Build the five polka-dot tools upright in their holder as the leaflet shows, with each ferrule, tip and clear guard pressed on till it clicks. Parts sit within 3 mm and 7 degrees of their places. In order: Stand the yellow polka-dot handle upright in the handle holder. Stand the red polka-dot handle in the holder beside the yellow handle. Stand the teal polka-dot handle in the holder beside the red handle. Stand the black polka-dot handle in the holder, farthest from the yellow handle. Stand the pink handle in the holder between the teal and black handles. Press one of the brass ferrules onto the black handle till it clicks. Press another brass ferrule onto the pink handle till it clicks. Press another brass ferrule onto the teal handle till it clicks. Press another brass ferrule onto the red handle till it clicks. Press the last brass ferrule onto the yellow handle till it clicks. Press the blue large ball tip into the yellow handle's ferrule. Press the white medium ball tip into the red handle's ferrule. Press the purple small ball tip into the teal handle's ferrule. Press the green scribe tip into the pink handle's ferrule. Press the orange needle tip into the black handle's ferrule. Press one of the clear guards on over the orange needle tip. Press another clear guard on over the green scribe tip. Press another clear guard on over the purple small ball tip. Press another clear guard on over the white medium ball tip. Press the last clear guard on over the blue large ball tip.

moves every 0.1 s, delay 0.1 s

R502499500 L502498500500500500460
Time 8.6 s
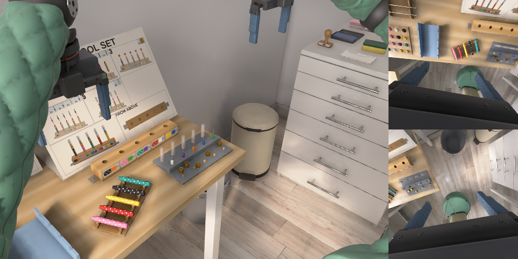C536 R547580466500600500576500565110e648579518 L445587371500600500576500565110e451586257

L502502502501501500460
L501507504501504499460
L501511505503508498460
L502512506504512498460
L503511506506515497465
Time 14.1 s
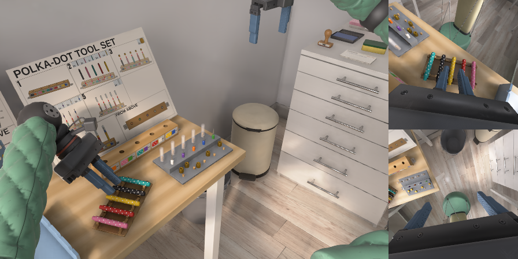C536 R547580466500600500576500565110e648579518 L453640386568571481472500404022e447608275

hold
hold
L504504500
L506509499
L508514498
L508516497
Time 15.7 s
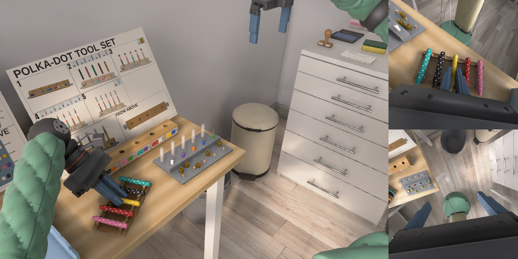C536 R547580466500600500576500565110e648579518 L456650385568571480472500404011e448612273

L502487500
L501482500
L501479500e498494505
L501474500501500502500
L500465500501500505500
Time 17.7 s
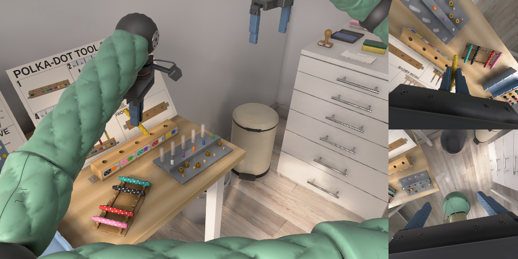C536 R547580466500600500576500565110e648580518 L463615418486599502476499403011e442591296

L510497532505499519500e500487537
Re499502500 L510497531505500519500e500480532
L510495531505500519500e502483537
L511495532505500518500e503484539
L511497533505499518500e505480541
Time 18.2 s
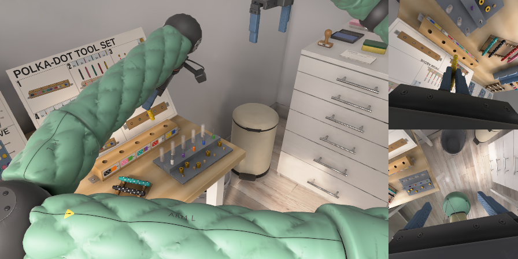C536 R547580466500600500576500565110e648579518 L468614435454588510477499403011e442583314

L513496537505499518500e507480546
L517497544504500517500e511478555
L518503545503500513500e514478556
L518511542502500508500
L514521530
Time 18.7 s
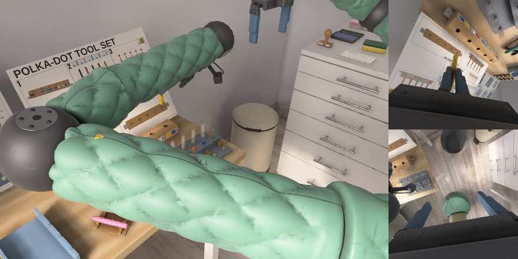C536 R547580467500600500576500565110e648579518 L475615456432572515479500402011e447571337

L509529517
L503528506
L501522501
L501513499
L501505499
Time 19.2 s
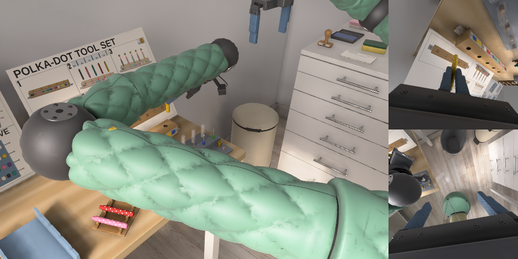C536 R547580467500600500576500565110e648579518 L478628463431571515478500402011e449576348

hold
hold
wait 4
L500499498
hold
hold
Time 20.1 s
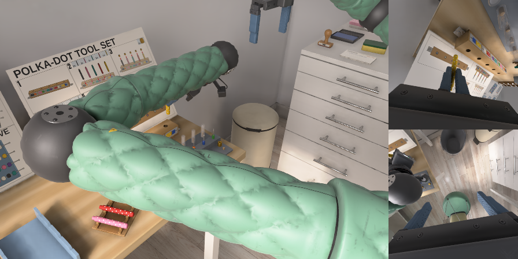C536 R547580467500600500576500565110e648579518 L478629463431571515478500402011e449577348

hold
L499500493
L498502486
L497504482
L497505483
L498506488e498502493
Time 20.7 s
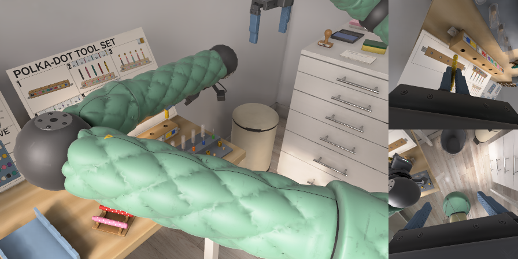C536 R547580467500600500576500565110e648579518 L477630458431571516478500402011e448578344

L499507494e499503498
L501507498
L501509499
L501512499500500501500
L500514499
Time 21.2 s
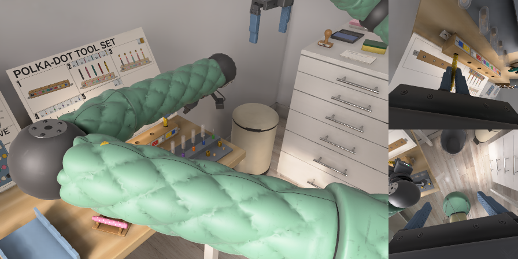C536 R547580467500600500576500565110e648579518 L477635455431571515478500402011e447579341

L501513499
L500510499
L501506499
hold
hold
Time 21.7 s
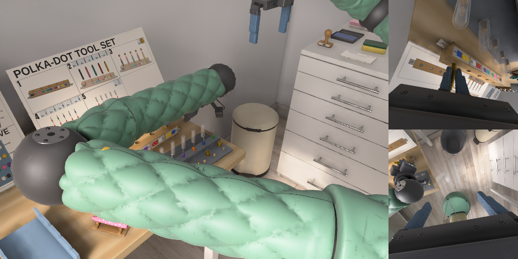C536 R547580467500600500576500565110e648579518 L477641455431571516478500402011e447583342

L500498500
hold
hold
L501499499500500500514
L501499499500500500512
hold
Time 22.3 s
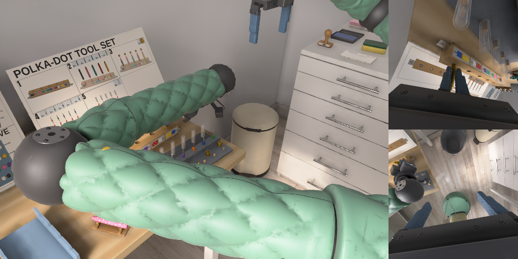C536 R547580467500600500576500565110e648579518 L476641455431571515478500402011e447583342

hold
L501497500
L501492500
L501486499
L501478499500500499500
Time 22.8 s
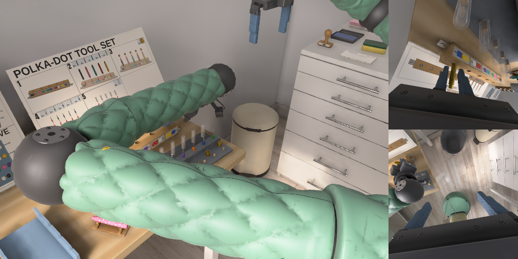C536 R547580467500600500576500565110e648579518 L477640455431571515478500402023e447582342

L501472499499500497500
L501466498498500493500
L501463496498500489500
L498469489497500486500e497490483
L495480481496501484500
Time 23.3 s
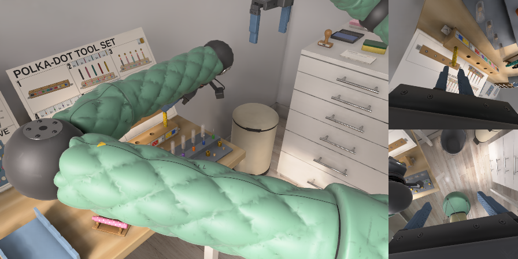C536 R547580467500600500576500565110e648579518 L477626454438577514478500402023e447577338

L492489474496501482500
L491497472495500481500
L490501471495500481500
L491503471495500481500
L491504471496501481500
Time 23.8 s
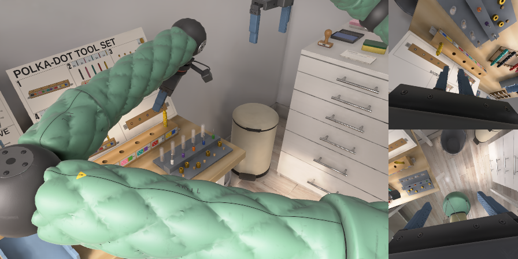C536 R547580466500600500576500565110e648579518 L473621442465593507477499403023e443577322

L492504472496501481500
L492503471495500481500
L492503471495500481500
L492502472495501481500e500510479
L492503472495501481500e500510478
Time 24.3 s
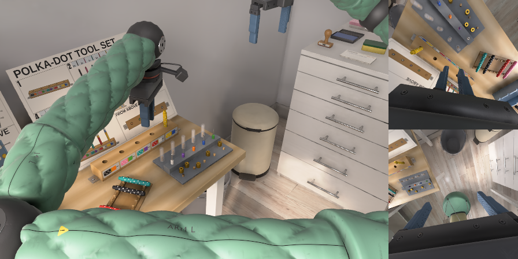C536 R547580466500600500576500565110e648579518 L467624427498600500476499403023e442584305

L492501472495500482500e501510481
L492501472495500481500e501512482
L492502471495500481500e501515483
L492499473496501481500e501510485
L492501471495501482500e501509487
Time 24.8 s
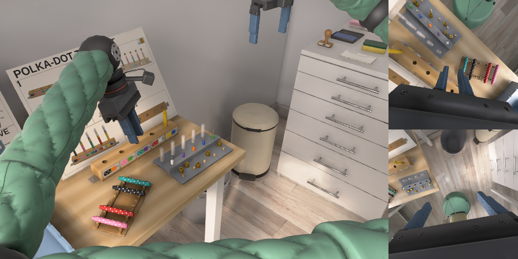C536 R547580466500600500576500565110e648579518 L462625413532594491474499403023e443589292

L491501471495501481500
L489501468495500481500
L487503463495500482500
L485508457496501486500
L483513455497501490500e506507474
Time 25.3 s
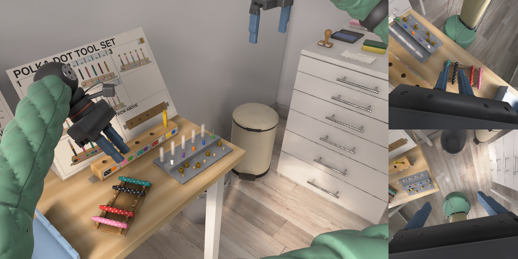C536 R547580466500600500576500565110e648579518 L456627396561578483473500404023e444593281

L486519459498500494500
L492523469499500498500
L498522482
L502516493
L503508499
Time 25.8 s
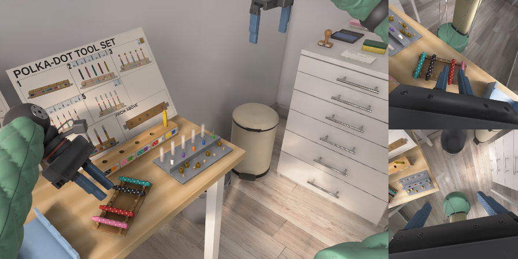C536 R547580466500600500576500565110e648579518 L450637379568570481473500404023e448597267

hold
hold
hold
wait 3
L502498501
hold
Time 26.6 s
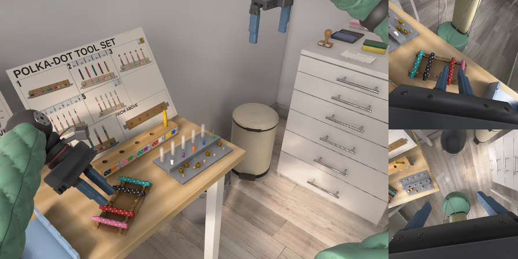C536 R547580466500600500576500565110e648579518 L450640378568571480473500404023e448597267

hold
hold
L503503500
L505509500
L506515499
L506517499501500500500
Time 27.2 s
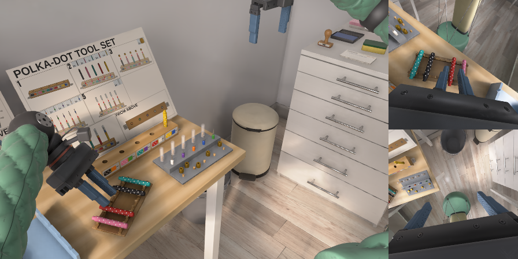C536 R547580466500600500576500565110e648579518 L451642379568571480473500404023e448598267

L504516499
L502512500e498502507
L502507500
L502502500
hold
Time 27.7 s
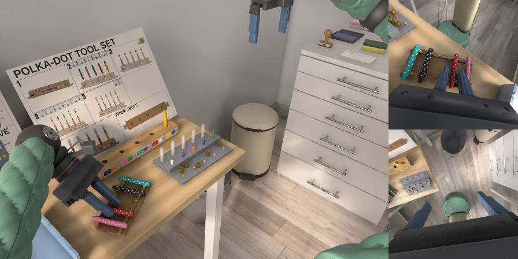C536 R547580466500600500576500565110e648579518 L453650378568571481473500404023e448599267

hold
L501498500500500500477
hold
hold
hold
L501494500
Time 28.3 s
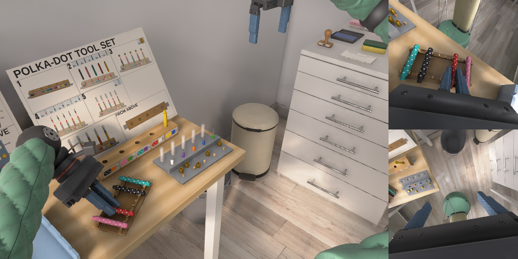C536 R547580466500600500576500565110e648579518 L453650378568571481473501404011e448599267

L501487500
L501480500
L501477500500500501500
L501472500500500503500
L500462500501500507500
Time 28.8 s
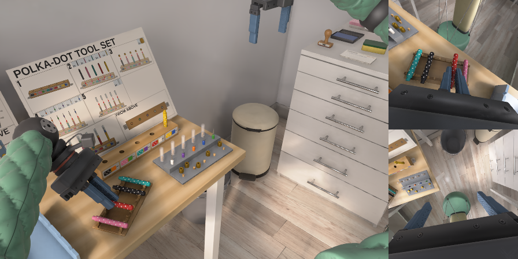C536 R547580466500600500576500565110e648579518 L453644378568571481473500404011e448598266

L499457501503500512500
L499457504504500516500e499484501
L501463509505499519500
L502471516505499520500
L504478522505500520500
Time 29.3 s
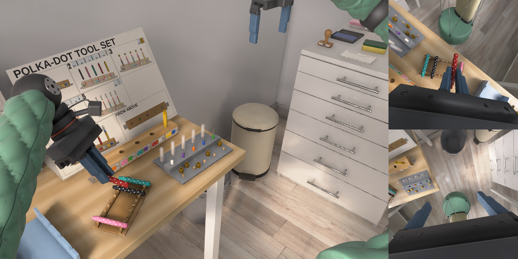C536 R547580466500600500576500565110e648579518 L452624380550585486473500404011e449591264

L506483527505500519500
L507486530505499520500
L507489531505499519500
L507491532505499520500
L507493532505499520500e494491529
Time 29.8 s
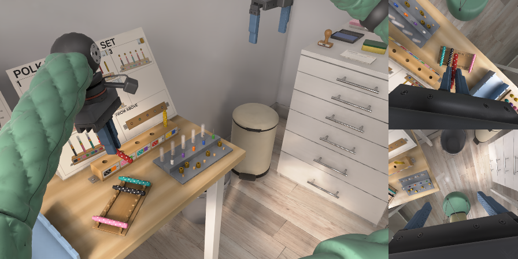C536 R547580466500600500576500565110e648579518 L454616394518598495475499403011e446587273

L508495532505500520500
L508495533505500520500
L508496532505499519500
L508497533505499520500
L507497532505499520500
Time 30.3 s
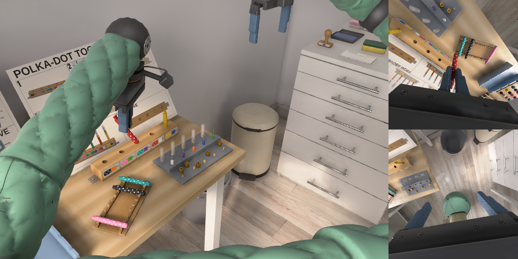C536 R547580466500600500576500565110e648580518 L458615411482598503476499403011e444582287

L508496532505500520500
L508496532505500520500
L509496533505500520500
L510496537505499520500
L512496543505499519500
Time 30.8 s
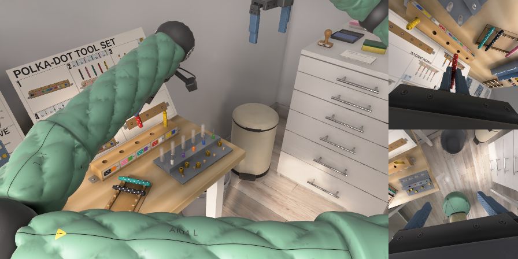C536 R547580466500600500576500565110e647580518 L461614428449585511477499403011e442580306

L515501546504499516500e504496558
L516509545502500510500e506501556
L514519537501500505500e505508544
L509530522e504516529
L504530510
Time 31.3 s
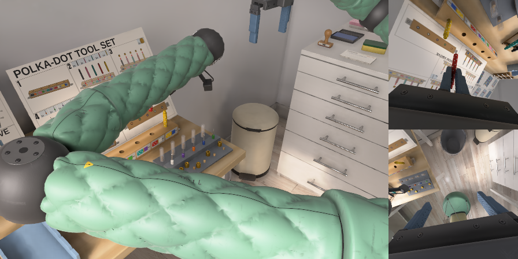C536 R547580467500600500576500565110e648579518 L468617450431571515479500402011e445579331

L501523502
L501514499
hold
hold
hold
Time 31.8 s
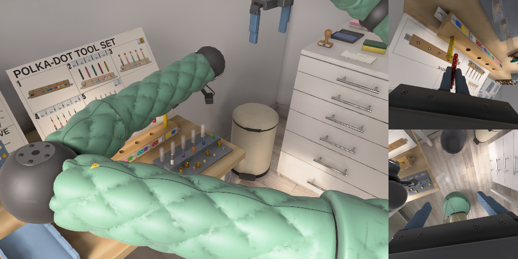C536 R547580466500600500576500565110e648579518 L469628453431571515479500402011e445584334

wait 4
L501499499
hold
hold
L501498499
hold
L501499498
L500501493
L499502487
L498504483
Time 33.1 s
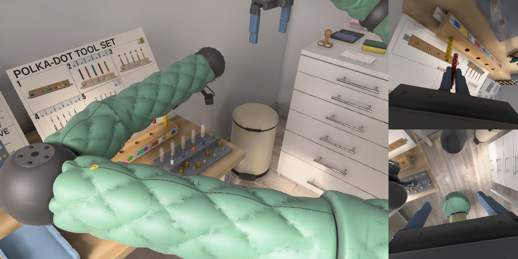C536 R547580467500600500576500565110e648579518 L469629451431571515479500402011e445584333

L498505483
L499507488
L500507494
L501508498
L501509499
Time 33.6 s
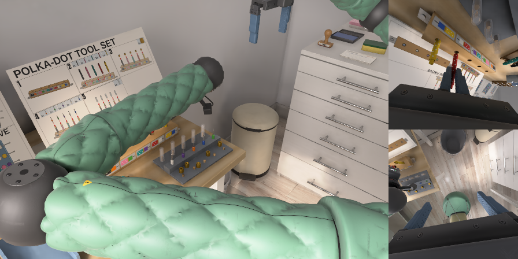C536 R547580466500600500576500565110e648579518 L467632445431571515479500402011e444586327

L501511499
L501514500
L501513500
L501510500
L501504500
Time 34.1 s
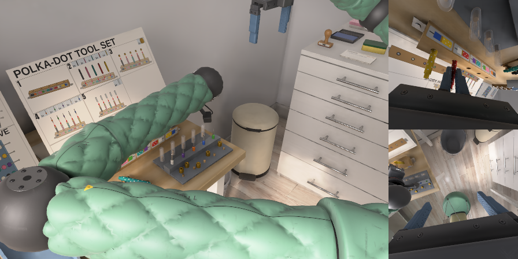C536 R547580466500600500576500565110e648579518 L467639445431571515479500402011e444590327

L501502499
hold
hold
L501499500
hold
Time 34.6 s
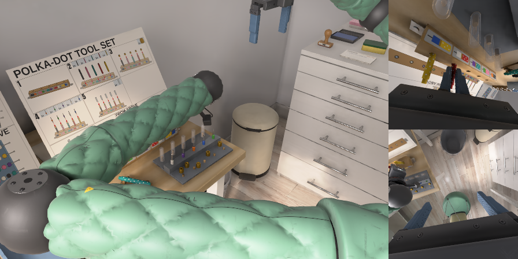C536 R547580466500600500576500565110e648579518 L467641445431571515479500402011e444591327

L501499500500500500515
L501499500500500500512
hold
hold
L501497499
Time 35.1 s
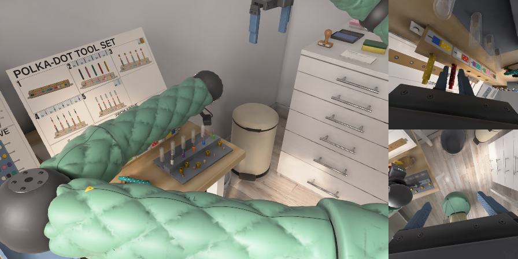C536 R547580467500600500576500565110e648579518 L467641445431571515479500402023e444591327

L501492499
L501485499
Re498505500 L501478500500501498500e500490501
L502474500499501494500
L503473500497500489500
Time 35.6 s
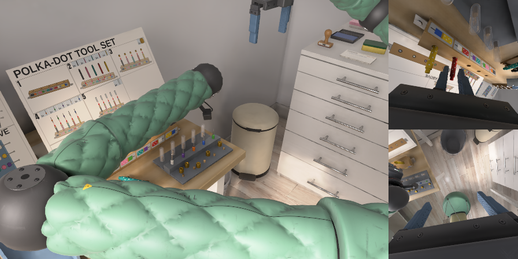C536 R547580466500600500576500565110e648579518 L467635445433572515478500402023e443588327

L504476499496500484500
L504478497496501481500
L503481494496501481500
L501485490495500481500
L498488487495500481500
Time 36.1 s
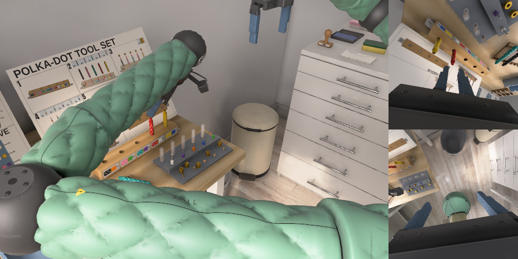C536 R547580466500600500576500565110e647579518 L469624443457590510477500403023e443584323

L497493485495501481500
L497497483495501481500
L496500482495501481500
L496501481495500480500
Re498504500 L496502482495500481500e499509488
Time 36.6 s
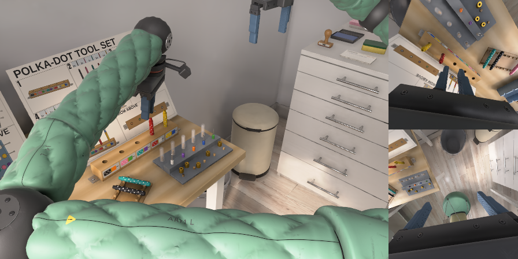C536 R547580466500600500576500565110e647579518 L466623435490600501475499403023e442587314

L497502483496500481500e499510490
L497502483496501481500e499510490
L497502483495501481500
L496502482495501481500
L496502482495500481500
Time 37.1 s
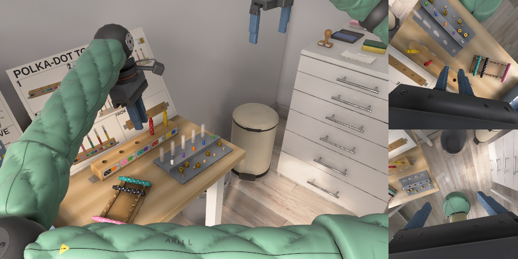C536 R547580466500600500576500565110e647580518 L464625426525597492474499403023e442591306

L496501482495500481500
L497501483495501481500
L496502482495501481500
L495503480495501481500
L492507475496500483500
